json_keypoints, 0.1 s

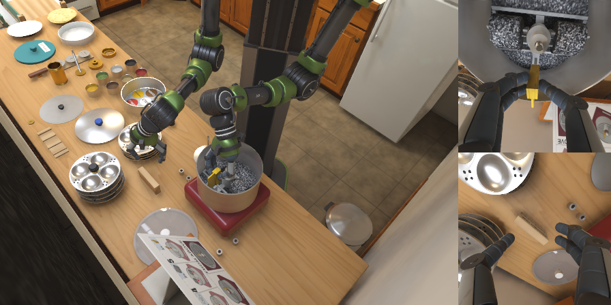R 469 -345 133, 0 0 -100, -23 97 0, 65, tips 0 -42 145, 12 41 146, -12 41 146. L 541 -78 237, 20 -14 -97, 54 84 -1, 11, tips 0 13 145, 12 -16 146, -12 -15 147. Base. Camera 1082 37 1064, -60 -10 -79, -22 97 5
{"right": {"points": [469.2, -344.8, 252.5, 478.4, -386.4, 132.5, 458.9, -303.3, 132.5], "thumb": [0.0, -41.6, 145.2], "index": [11.5, 41.0, 146.4], "middle": [-11.5, 40.7, 146.3]}, "left": {"points": [516.8, -61.4, 353.5, 549.7, -65.1, 237.1, 532.7, -91.3, 237.3], "thumb": [0.0, 12.8, 145.1], "index": [11.5, -16.4, 146.1], "middle": [-11.5, -14.7, 146.6]}, "base": [0.0, 0.0, 0.000]}

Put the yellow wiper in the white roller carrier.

{"right": {"points": [468.9, -345.2, 252.4, 478.2, -387.0, 132.4, 458.7, -303.6, 132.4], "thumb": [0.0, -41.8, 145.3], "index": [11.5, 41.8, 146.4], "middle": [-11.5, 40.2, 146.3]}, "left": {"points": [516.9, -61.7, 346.7, 546.9, -70.4, 230.4, 536.0, -87.1, 230.5], "thumb": [0.0, 1.5, 140.8], "index": [11.5, -6.5, 142.6], "middle": [-11.5, -4.5, 143.0]}, "base": [0.0, 0.1, 0.000]}
